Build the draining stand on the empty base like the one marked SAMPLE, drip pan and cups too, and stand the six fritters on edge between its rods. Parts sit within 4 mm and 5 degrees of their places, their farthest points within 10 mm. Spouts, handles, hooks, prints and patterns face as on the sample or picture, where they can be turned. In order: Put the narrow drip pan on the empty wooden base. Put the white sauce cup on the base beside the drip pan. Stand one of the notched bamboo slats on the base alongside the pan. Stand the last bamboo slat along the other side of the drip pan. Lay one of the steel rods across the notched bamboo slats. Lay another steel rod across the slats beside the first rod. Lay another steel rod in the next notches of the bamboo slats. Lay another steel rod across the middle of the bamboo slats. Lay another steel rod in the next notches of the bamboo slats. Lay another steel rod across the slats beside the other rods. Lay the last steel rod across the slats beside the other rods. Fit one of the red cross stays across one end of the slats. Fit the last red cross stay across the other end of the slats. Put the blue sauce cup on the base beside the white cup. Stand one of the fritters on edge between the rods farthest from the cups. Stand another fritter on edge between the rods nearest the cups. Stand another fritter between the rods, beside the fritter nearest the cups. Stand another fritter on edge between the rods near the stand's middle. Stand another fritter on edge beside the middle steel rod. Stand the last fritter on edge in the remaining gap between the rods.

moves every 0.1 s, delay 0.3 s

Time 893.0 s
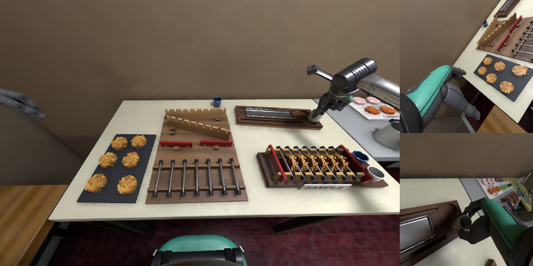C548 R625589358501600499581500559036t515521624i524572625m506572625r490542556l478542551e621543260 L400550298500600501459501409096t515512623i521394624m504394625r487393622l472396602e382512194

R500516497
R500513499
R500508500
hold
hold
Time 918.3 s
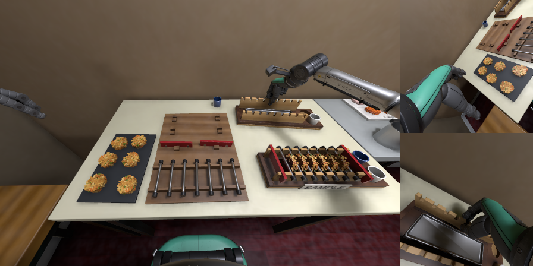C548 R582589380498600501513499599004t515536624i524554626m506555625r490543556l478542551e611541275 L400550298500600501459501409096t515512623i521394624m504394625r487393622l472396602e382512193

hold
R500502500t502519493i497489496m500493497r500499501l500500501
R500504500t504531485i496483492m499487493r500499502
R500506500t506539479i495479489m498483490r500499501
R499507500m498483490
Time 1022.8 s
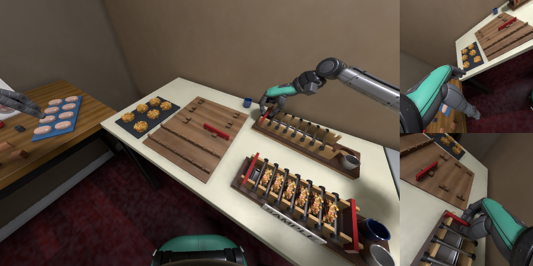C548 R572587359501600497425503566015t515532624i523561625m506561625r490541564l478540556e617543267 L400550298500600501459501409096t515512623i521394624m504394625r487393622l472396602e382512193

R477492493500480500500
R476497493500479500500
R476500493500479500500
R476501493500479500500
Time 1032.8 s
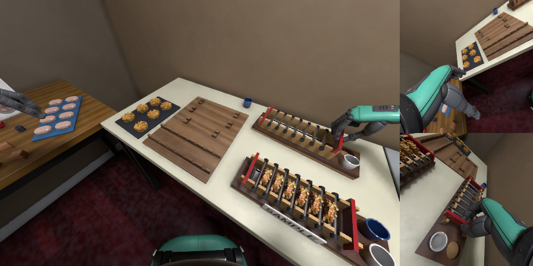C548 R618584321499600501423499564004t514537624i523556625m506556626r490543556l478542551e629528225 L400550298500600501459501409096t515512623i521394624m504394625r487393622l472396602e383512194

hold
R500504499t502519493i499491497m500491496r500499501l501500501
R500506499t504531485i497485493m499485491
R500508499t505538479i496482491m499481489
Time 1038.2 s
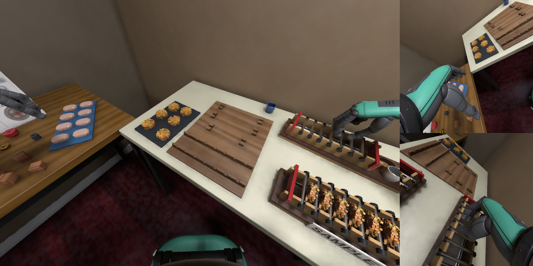C547 R618580321499600501422499563014t515532624i523561625m507561625r490540566l479539559e632527224 L400550298500600501459501409096t515512623i521394624m504394625r487393622l472396602e386512192

B525555500
B522547500
B518538499
B513528499
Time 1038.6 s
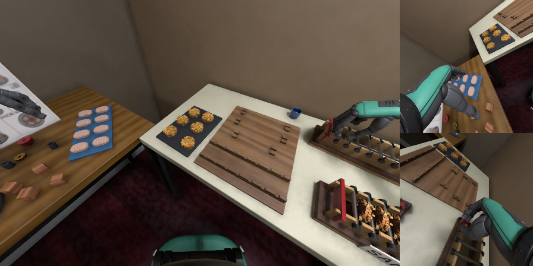C548 R618579320500600501422499563014t515532624i523561625m507561625r490540566l479539559e633527224 L400550298500600501459501409096t515512623i521394624m504394625r487393622l472396602e386512192

B507517500
hold
hold
hold
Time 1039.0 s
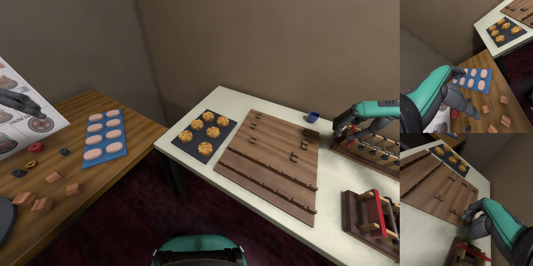C548 R618579320500600501422500563014t515532624i523561625m507561625r490540566l479539559e631527224 L400551298501600500459501409096t515512623i521394624m504394625r487393622l472396602e384512193

hold
hold
hold
hold
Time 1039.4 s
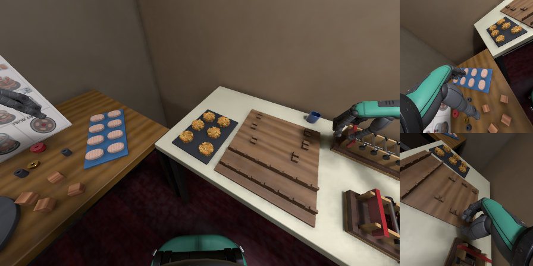C547 R618580321499600501422499563014t515532624i523561625m507561625r490540566l479539559e628527225 L400550298500600501459501409096t515512623i521394624m504394625r487393622l472396602e382512194

hold
hold
hold
R500500503500504500500t500498500i501502500m500502500
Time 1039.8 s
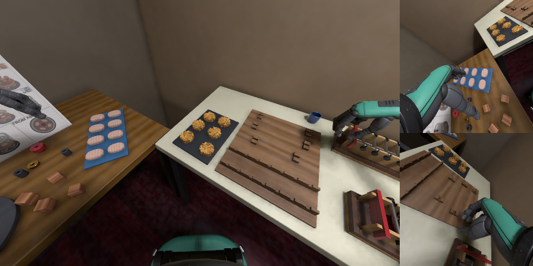C548 R618580320499600501422499563014t515532624i523561625m507561625r490540566l479539559e629527225 L400550298500600501459501409096t515512623i521394624m504394625r487393622l472396602e383512194

R501499506500509500500t500493500i501508500m500508500
R503499509500514500500t500487500i500513500m500513500
R504500511500518500500t500484500i500516500m500516500
R504500513500520500500t500485500i500514500m500514500
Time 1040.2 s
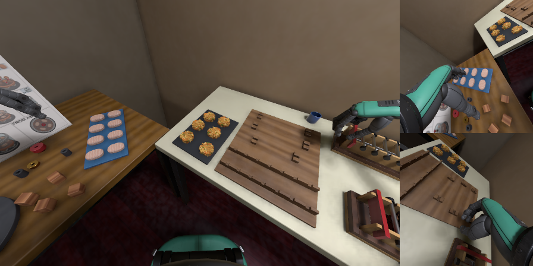C548 R618580321499600501425499566016t515531624i524562625m507562625r490540566l479539559e629527225 L400550298500600501459501409096t515512623i521394624m504394625r487393622l472396602e383512194

R504499513501520500500i500509500
R504499513501520500500
R504500513500520500500
R504500513500520500500
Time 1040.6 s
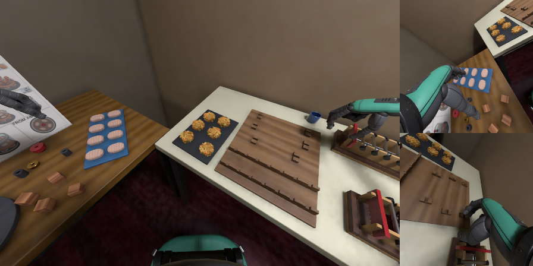C548 R619580326499600500443499582051t515514625i524580625m507580625r490540566l479539559e629527224 L400550298500600501459501409096t515512623i521394624m504394625r487393622l472396602e382512194

R504501513500521500500
R504502513500521500500
R503502513500520500500
R503502513501520499500
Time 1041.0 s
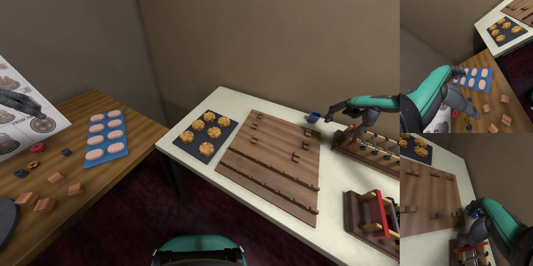C548 R621580331500600500471499596056t515511625i524582625m507582625r490540566l479539559e629526225 L400550298500600501459501409096t515512623i521394624m504394625r487393622l472396602e382512194

R504502514501521499500
R504502514500521500500
R504503513500520500500
R504502513500520500500
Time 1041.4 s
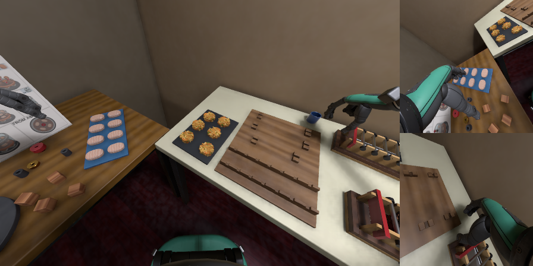C548 R623581336501600501495499600056t515511625i524582625m507582625r490540566l479539559e629527227 L400550298500600501459501409096t515512623i521394624m504394625r487393622l472396602e382512194

R504502513500520500500
R504502513500521500500
R504503513500521500500
R504503513500521500500
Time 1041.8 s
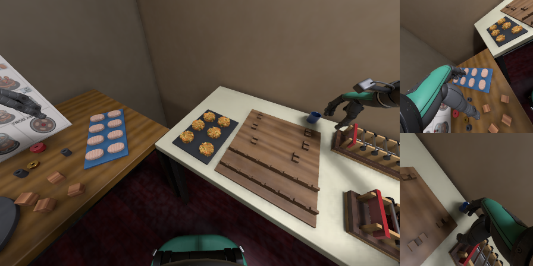C548 R624582342500600500523499597056t515511625i524582625m507582625r490540566l479539559e629530232 L400550298500600501459501409096t515512623i521394624m504394625r487393622l472396602e382512194

R504503513500520500500
R504502513500520500500
R504502514500520500500
R504502514500520499500
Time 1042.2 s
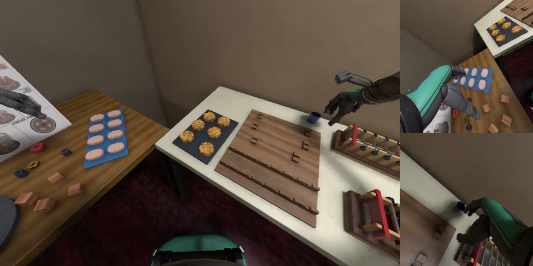C548 R626583347500600500550500587056t515511625i524582625m507582625r490540566l479539559e628534240 L400550298500600501459501409096t515512623i521394624m504394625r487393622l472396602e382512194

R504503513500520499500
R503503513500520500500e490508526
R504503513500521500500
R504502513500521500500
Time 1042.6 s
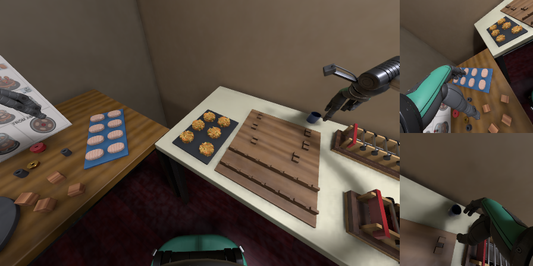C548 R628584353501600500574500567056t515511625i524582625m507582625r490540566l479539559e625541252 L400550298500600501459501409096t515512623i521394624m504394625r487393622l472396602e382512194

R504503513500520500500
R504502513500520500500
R504503513500520499500
R504503513500520499500
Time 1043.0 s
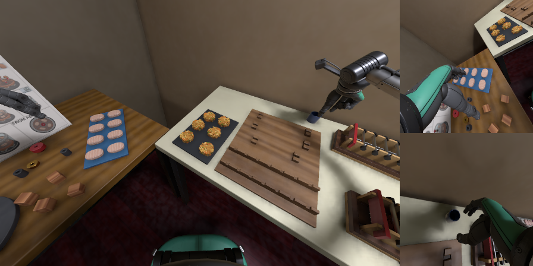C548 R629585357500600500589500547056t515511625i524582625m507582625r490540566l479539559e621543259 L400550298500600501459501409096t515512623i521394624m504394625r487393622l472396602e383512193

R503505513500519500500
R502507510500515500500
R501509506500509499500
R501507502500504499500
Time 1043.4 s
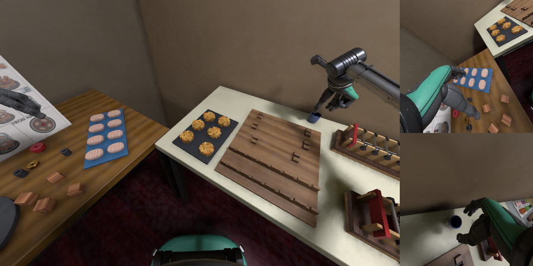C548 R631587363500600500598500517056t515511625i524582625m507582625r490540566l479539559e612546273 L400550298500600501459501409096t515512623i521394624m504394625r487393622l472396602e383512193

hold
hold
hold
R502509499
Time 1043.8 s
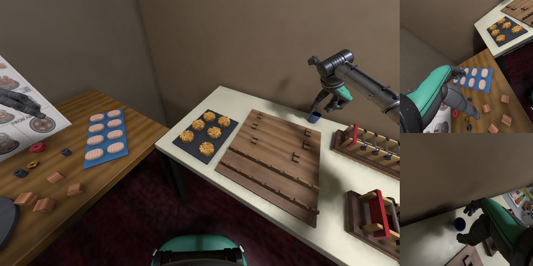C548 R631589365501600499600499509056t515511625i524582625m507582625r490540566l479539559e609547277 L400550298500600501459501409096t515512623i521394624m504394625r487393622l472396602e382512193

R503517499500500501500
R503522499
R501520499
R500513500
hold
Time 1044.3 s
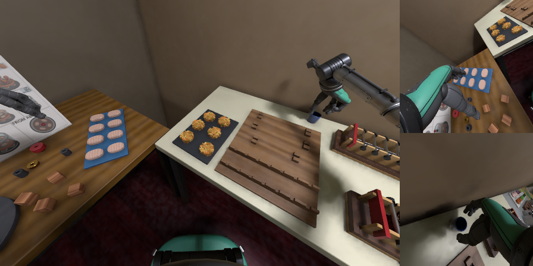C548 R632593364501600499600500509056t515511625i524582625m507582625r490540566l479539559e609548277 L400550298500600501459501409096t515512623i521394624m504394625r487393622l472396602e383512193

hold
hold
hold
Rt500507500i500494500m500495500
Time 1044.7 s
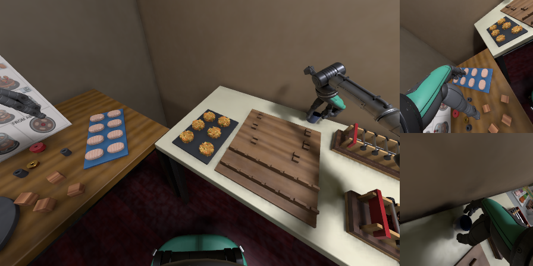C548 R632598364500600499600500509056t515511625i524582625m507582625r490540566l479539559e608550276 L400550298500600501459501409096t515512623i521394624m504394625r487393622l472396602e382512193

Rt500512500i500489500m500489500
Rt500513500i500488500m500488500
Rt500507500i500493500
Rt501503499i500499500m500501500
Rt501507498i499498499m499500499r500500497l500500498
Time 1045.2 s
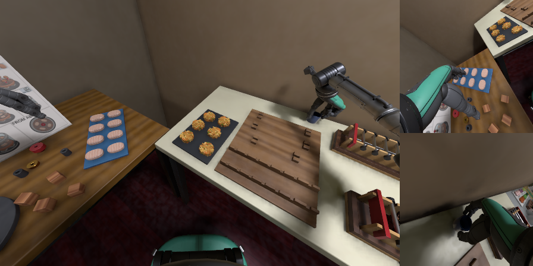C548 R632598364500600499600500509041t515519625i524574625m507575625r490540566l479539559e608550276 L400550298500600501459501409096t515512623i521394624m504394625r487393622l472396602e383512193

Rl501500497
Rt501509499i499494499m500496499r500500497
Rt500507499i500493499r500500497l501501497
Rr500500497
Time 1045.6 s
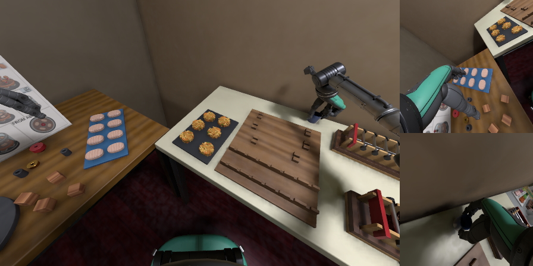C548 R632598364500600499600500509037t515522624i524574625m506573625r490540564l479539558e608550276 L400550298500600501459501409096t515512623i521394624m504394625r487393622l472396602e383512193

Rl500500498
R500497499t501508498r500501497l500500498
R500488499
R503477496
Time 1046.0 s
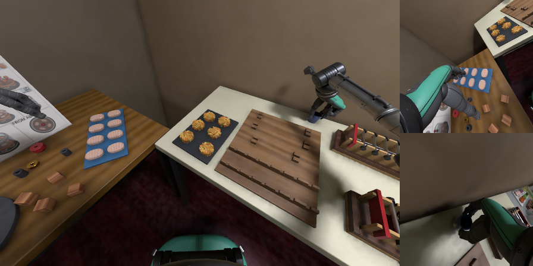C548 R632598364500600499600500509036t514522624i524572625m507572625r490540560l479540555e608550276 L400550298500600501459501409096t515512623i521394624m504394625r487393622l472396602e383512193

R511469488t501508499r500501498l500501498
R521466477e520485479
R529466469e525483472
R533467465i499495499r499501499l500501499
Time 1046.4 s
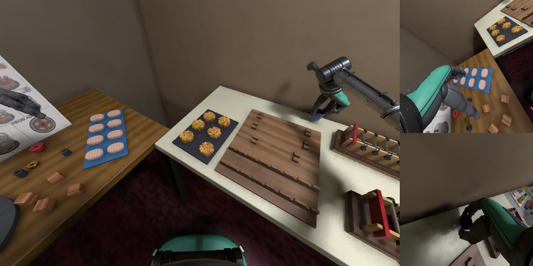C548 R634591362500600499600500509036t515522624i524572625m507572625r490541558l479540553e611548274 L400550298500600501459501409096t515512623i521394624m504394625r487393622l472396602e383512193

R534472462
R535474462
R537484460
R539492458
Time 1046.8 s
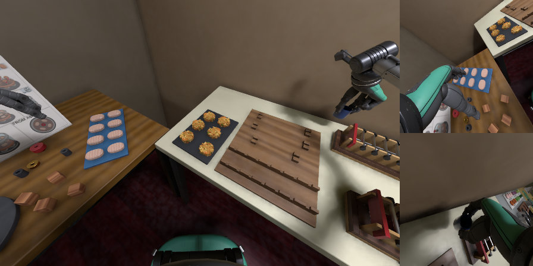C548 R644579351500600500600500509036t514522624i524572625m507572625r490542556l478541551e618543266 L400550298500600501459501409096t515512623i521394624m504394625r487393622l472396602e382512194

R540498457
R540499457
R539500458
R539499458
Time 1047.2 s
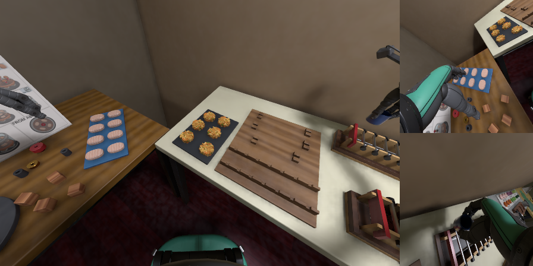C548 R659574335500600500600500509036t514522624i524572625m507572625r490542556l478541551e626538250 L400550298500600501459501409096t515512623i521394624m504394625r487393622l472396602e382512193

R539500457
R540500457
R540500457
R540499457
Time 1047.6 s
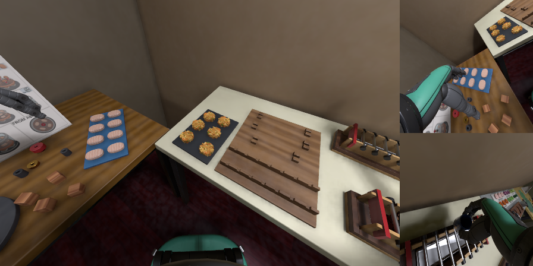C548 R677574316500600500600500509036t514522624i524572625m507572625r490542556l478541551e629529231 L400550298500600501459501409096t515512623i521394624m504394625r487393622l472396602e382512193

R540500457e497491477
R538503459e498495482
R531516467
R523530476
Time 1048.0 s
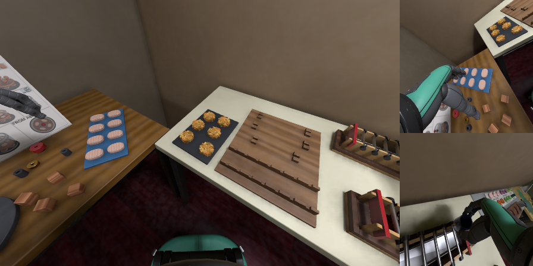C548 R693574299500600500600500509036t514522624i524572625m507572625r490542556l478541551e628523220 L400550298500600501459501409096t515512623i521394624m504394625r487393622l472396602e382512194

R512535487
R504528495
R499516500
R499506501
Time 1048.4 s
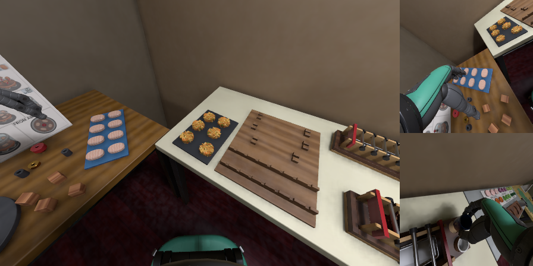C547 R702582289500600500600500509036t514522624i524572625m507572625r490542556l478541551e628523218 L400551298500600501459501409096t515512623i521394624m504394625r487393622l472396602e382512194

hold
Rt502509499r500501499
hold
hold
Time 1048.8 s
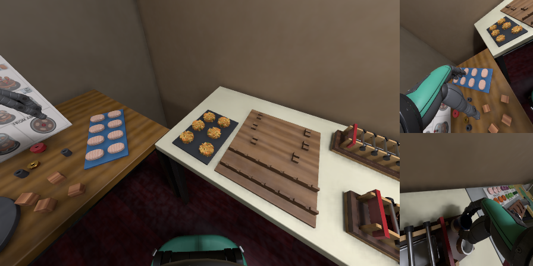C547 R703588289500600500600500509036t514522624i524572625m507572625r490542556l478541551e628523218 L400550298500600501459501409096t515512623i521394624m504394625r487393622l472396602e382512194

hold
hold
R499499500
hold
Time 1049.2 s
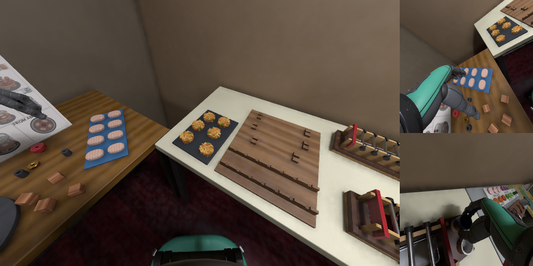C547 R703588289500600500600500509036t515522625i524573625m507572625r490543556l478541551e628523218 L400550298500600501459501409096t515512623i521394624m504394625r487393622l472396602e382512194

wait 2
R499504499
R499509499
R499512499
R499512500
R500511499
R500509500
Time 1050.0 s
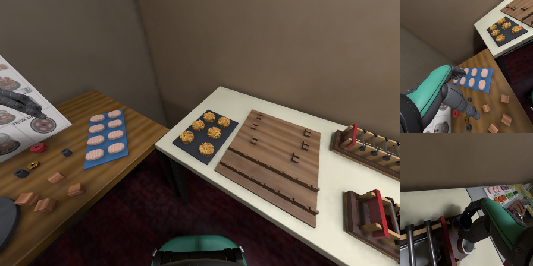C547 R702590288500600500600500509036t515522625i524573625m507572625r490543556l478541551e628524218 L400551298500600501459501409096t515512623i521394624m504394625r487393622l472396602e382512194

R500506500
hold
hold
hold
